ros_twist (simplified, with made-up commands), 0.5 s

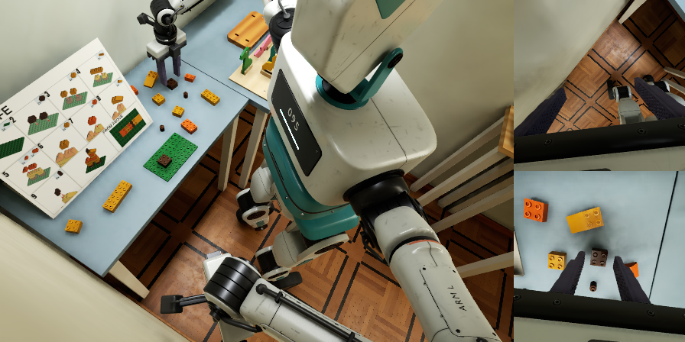R 298 -537 43, 0 0 -100, -84 -55 0, 54. L 355 261 235, 0 0 -100, 0 -100 0, 128. Base. Camera 412 307 927, -29 -40 -87, -93 33 16

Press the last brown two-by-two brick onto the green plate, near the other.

right_twist: {linear: {x: -0.002, y: 0.005, z: -0.041}, angular: {x: 0.00, y: 0.00, z: 0.02}}
right_gripper: {position: 0.054}
left_twist: {linear: {x: 0.000, y: 0.000, z: 0.000}, angular: {x: 0.00, y: 0.00, z: 0.00}}
left_gripper: {position: 0.128}
cmd_vel: {linear: {x: 0.000, y: 0.000}, angular: {z: 0.000}}
